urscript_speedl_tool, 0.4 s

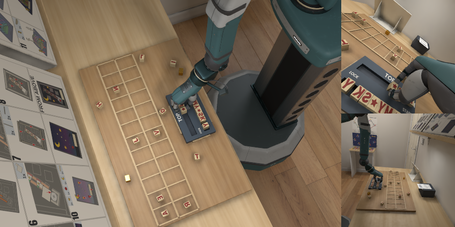R 68 1155 510, 3 99 -11, -93 -1 -37, 8, tips 15 29 124, 15 61 126, 7 44 71. Base. Camera 1206, 2 92 39, 100 -2 0

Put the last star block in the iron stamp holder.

speedl(in_tool([-0.012, -0.001, 0.009, 0.00, -0.03, 0.00]), a=5)
rq_move(255)
set_thumb([0.000, 0.000, 0.000])
set_index([0.000, 0.000, 0.000])
set_middle([0.000, 0.000, 0.000])
set_base([0.000, 0.000, 0.000])
